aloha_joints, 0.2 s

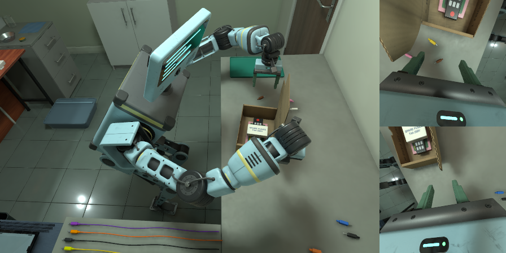R joints 139 34 -73 64 -74 103 -49, 630 -222 194, 3 35 -94, 100 -7 0, 45. L joints 144 33 -84 79 -75 105 -43, 585 191 161, -1 -7 -100, -100 5 0, 85. Torso joints 245. Base. Camera 478 -726 927, -19 62 -76, 98 19 -9
[2.509, 0.570, -1.467, 1.385, -1.314, 1.826, -0.750, 0.77, 2.426, 0.593, -1.266, 1.123, -1.292, 1.802, -0.847, 0.41, 0.245, 0.000, 0.000, 0.000]

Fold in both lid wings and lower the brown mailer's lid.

[2.528, 0.519, -1.447, 1.160, -1.320, 1.862, -0.906, 0.76, 2.426, 0.593, -1.266, 1.121, -1.292, 1.803, -0.849, 0.41, 0.246, 0.000, 0.000, 0.000]
